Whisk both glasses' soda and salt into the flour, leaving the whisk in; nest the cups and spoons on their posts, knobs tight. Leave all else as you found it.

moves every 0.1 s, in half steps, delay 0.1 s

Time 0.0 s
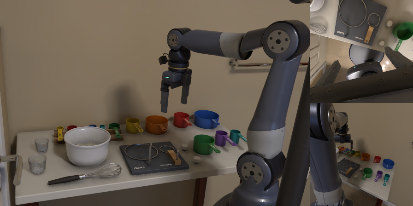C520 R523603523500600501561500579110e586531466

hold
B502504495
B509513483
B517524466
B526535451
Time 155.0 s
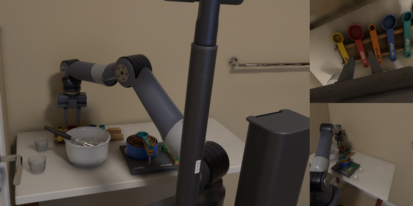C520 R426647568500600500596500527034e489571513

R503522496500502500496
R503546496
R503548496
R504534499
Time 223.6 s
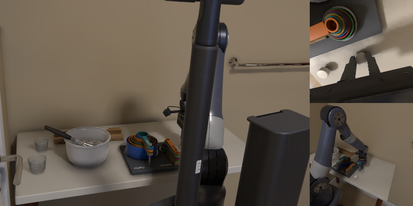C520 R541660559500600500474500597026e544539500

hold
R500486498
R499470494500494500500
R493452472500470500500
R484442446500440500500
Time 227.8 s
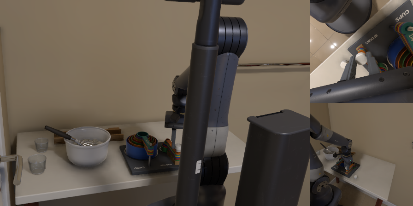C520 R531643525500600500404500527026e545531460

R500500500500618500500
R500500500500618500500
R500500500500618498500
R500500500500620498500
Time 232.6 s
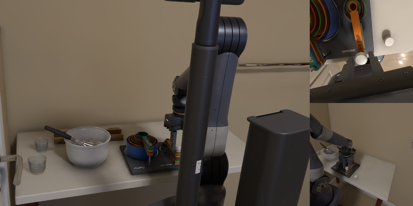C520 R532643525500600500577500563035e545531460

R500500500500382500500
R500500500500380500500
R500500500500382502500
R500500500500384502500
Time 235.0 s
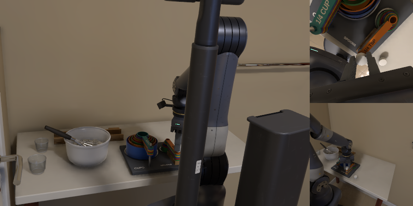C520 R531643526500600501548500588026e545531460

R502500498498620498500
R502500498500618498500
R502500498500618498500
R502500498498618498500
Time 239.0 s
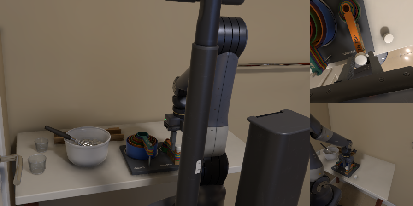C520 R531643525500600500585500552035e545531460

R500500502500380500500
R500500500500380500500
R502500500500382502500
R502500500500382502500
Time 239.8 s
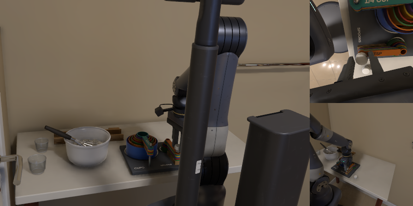C520 R531643525500600500432500573035e545531461

R500500500500382500500
R502500500500390502465
R502500500500432502500
R500498500500476500500
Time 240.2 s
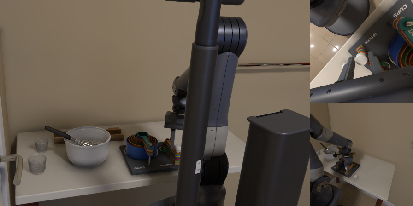C520 R531644525500600500401500511029e545531461

hold
R502498500500508500500
R502498500500550500500
R502498500500594498500
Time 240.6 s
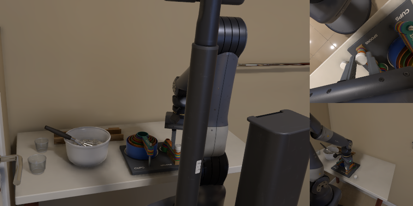C520 R531644525500600500402500522026e545531461

R502498500500614498500
R502498500500618498500
R502500500500618498500
R502500500500618498500
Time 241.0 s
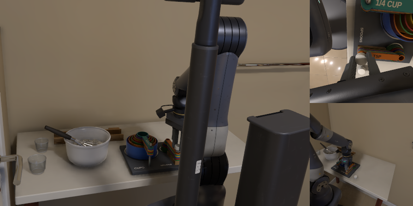C520 R531644525500600501454499589026e545531461

R502500500498620498500
R502500500498620500500
R502500500500618500500
R502500498498618498500
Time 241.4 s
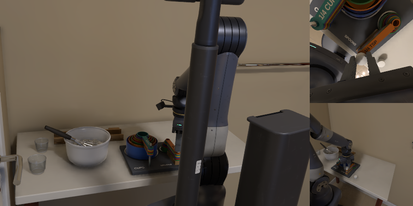C520 R531644525500600501540499592026e545531460

R502500498498618498500
R502500498498620500500
R502500498500620500500
R502500498500620498500
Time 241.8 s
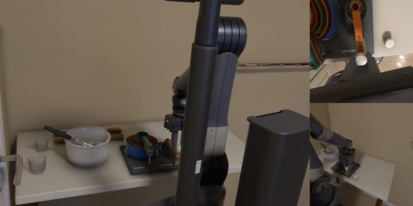C520 R531644526500600500593500537026e545531461

R502500498498618500500
R502500498498618500500
R500500498500620498500
R500500498500620498500
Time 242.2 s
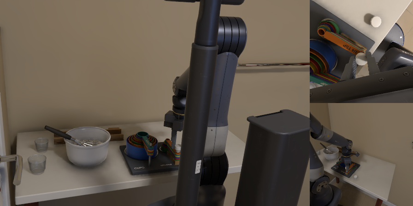C520 R531644525500600500588500452026e545531461

R500500498498620500500
R500500498498618500500
R500500500498618498500
R500500500498620500500
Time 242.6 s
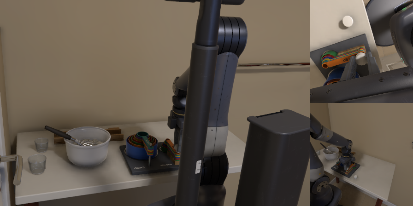C520 R531644525500600500506500400026e545531461

R500500500500618500500
R500500500500618500500
R500500500498618500500
R500500500498612500500
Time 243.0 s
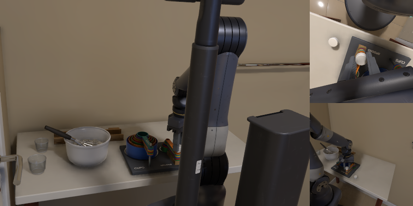C520 R531644525500600500427500432026e545531461

R500500500500570500500
hold
hold
hold
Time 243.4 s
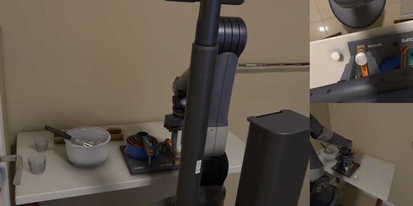C520 R531644525500600500409500458026e545531461

R500500500500500500510
R500500500500500500509
hold
hold
R502500500500476500500
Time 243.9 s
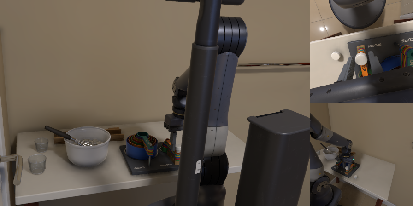C520 R531644525500600500409500458035e545531461

R502500500500430500500
R500498500500400500500
R500498500500390500500
R500500500500388502500
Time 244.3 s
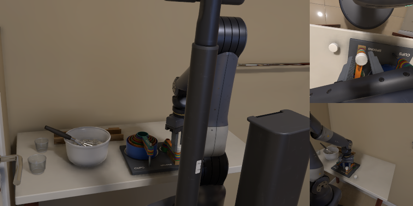C520 R531644525500600500444500417035e545531461

R502500500500388502500
R502500500500388500500
R500500500500388500500
R500500500500388500500
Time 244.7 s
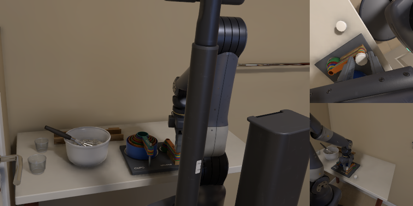C520 R531644525500600500524500403035e545531461

R500500500500388502500
R500500500498388502500
R502500500500388500500
R502500500500386500500
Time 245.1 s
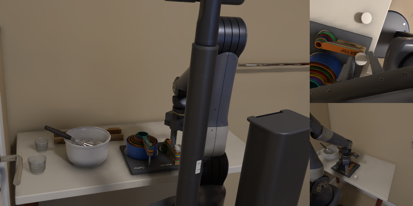C520 R531644525500600500588500453035e545531461

R500498500500388500500
R500500500500388500500
R500500500500388502500
R500500500500390502500
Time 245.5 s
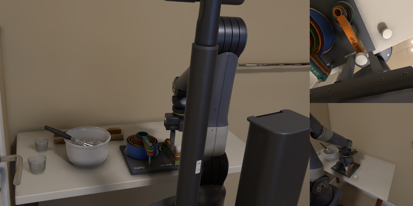C520 R531644525500600500594500535035e545531461

R502500500500388500500
R502500500500388500500
R500500500500388500500
R500498500500414500465
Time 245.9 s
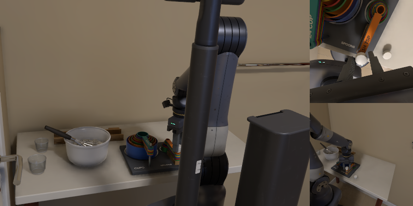C520 R531644525500600500546500589035e545531461

R500498500500456500500
hold
hold
R500500500500526500500
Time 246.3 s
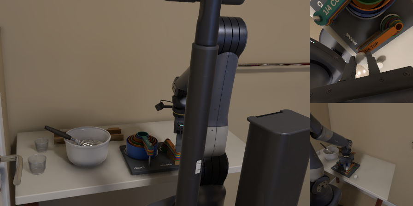C520 R531644525500600500508500600026e545531461

R500500500500572500500
R500500500500606500500
R500500500500616500500
R500500500500604500500
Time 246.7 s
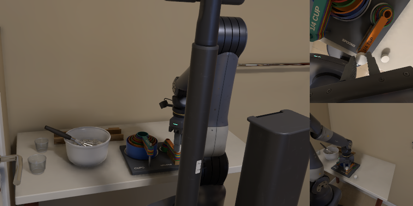C520 R531644525500600500561500579026e545531461

R500500500500580500500
R500500500500562500500
R500500500500558498500
R502500500500556498500
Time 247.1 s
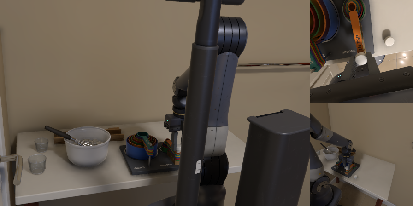C520 R531644525500600500595500533026e545531461

R502500500500556500500
R502500500500558498500
R502500500500558498500
R502500500500558498500
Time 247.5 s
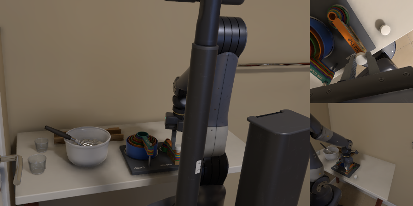C520 R531644525500600500600501490026e545531461

R502500500498558498500
R500500500500488500500
hold
hold
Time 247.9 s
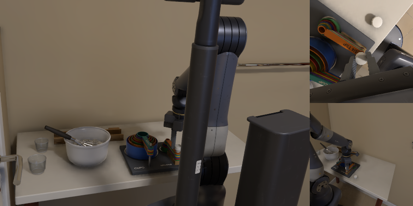C520 R531644525500600500598500479026e545531461

hold
hold
R502500500500514502500
R502500500500528502500
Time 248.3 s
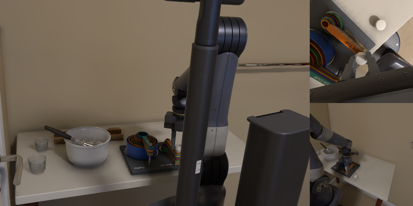C520 R531644525500600500597500476026e545531461

R502500500500534500500
R502500500500534500500
R502500500500522500500
R502500500502510500500
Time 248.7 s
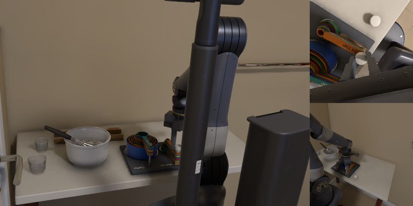C520 R531644525500600500591500458026e545531461

hold
R502500500500504500500
R502500500500506500500
R502500500500518500500
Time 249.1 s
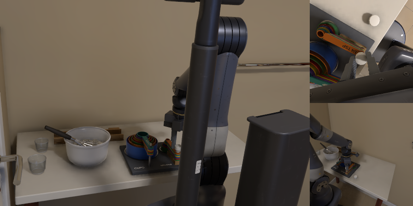C520 R531644525499600501590501456026e545531460

R502500500500528500500
R502500500500522500500
hold
hold
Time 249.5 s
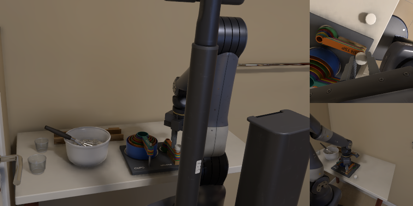C520 R531644525499600501584501446026e545531460

R502500500500504500516
hold
hold
hold
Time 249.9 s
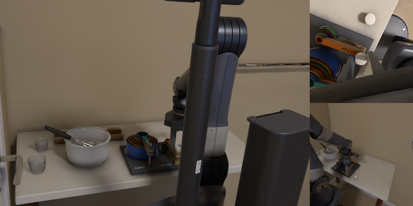C520 R531644525499600501583501445042e545531460

hold
hold
R500484500
R502470500500496500500
R509468504500476500500
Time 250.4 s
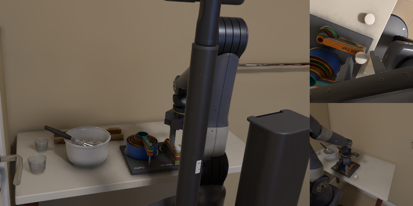C520 R531641525499600501583501445042e545531459

R518474510500452500500
R528486514500430500500
R534498515500416500500
R535504517498412500500
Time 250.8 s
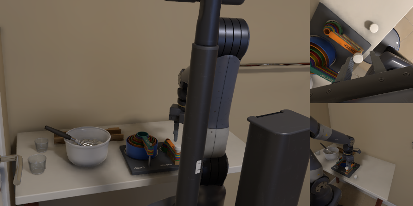C520 R536637527499600501598501482042e546532456

R535506517498410500500
R535510517500410500500
R536518515502412500500
R534532515500412500500
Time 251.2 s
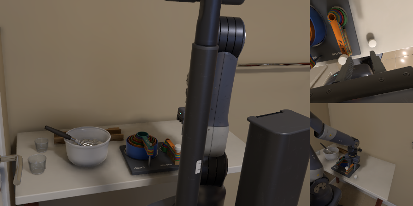C520 R545640531499600500584501554042e545531463

R532544515500416500500
R526540513500432500500
R521528508500450500500
R511514504500474500500
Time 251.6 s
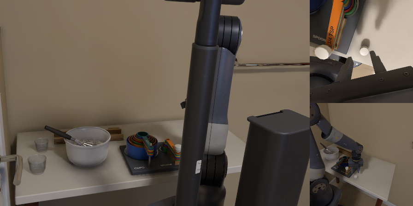C520 R551648534500600499547501588042e545532472

R504504501500492500500
hold
hold
R500518500502504500496
R502538502502508498500
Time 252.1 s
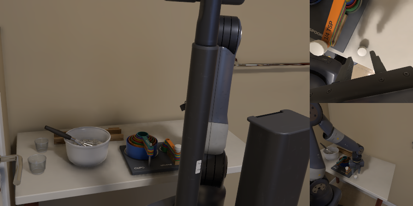C520 R551648534500600499544501590042e546532473

R502542502500510498500
R502534502500508500500
R500528500
R500522498
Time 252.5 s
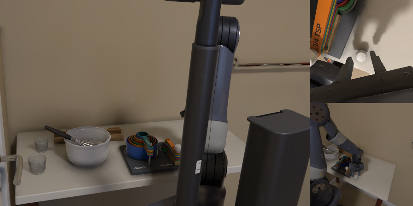C520 R551657535500600500549500587038e546533481

R500512498
hold
hold
R500498500500500500462
